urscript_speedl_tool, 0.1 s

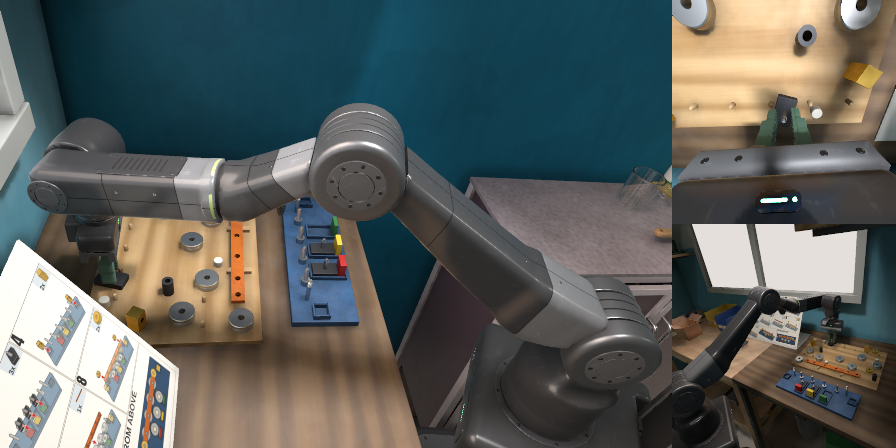R -266 620 544, 0 100 0, 22 0 -97, 19. Base. Camera 1509, 11 64 76, 99 -17 0

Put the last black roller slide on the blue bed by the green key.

speedl(in_tool([-0.003, -0.004, 0.001, 0.00, 0.00, 0.00]), a=5)
rq_move(255)
set_base([0.000, 0.000, 0.00])
